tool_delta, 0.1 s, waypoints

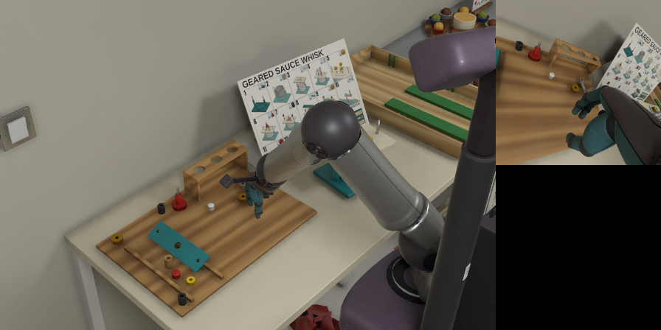R 6 1121 1257, 0 100 0, -21 0 98, 32, tips 15 23 124, 24 70 125, 7 70 125, -10 40 66, -21 39 60. Base. Camera 1248, -1 62 79, 100 1 0

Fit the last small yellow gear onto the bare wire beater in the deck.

R572460525500500500501t500500500i500500500m500500500r500500500l500500500 B500500500
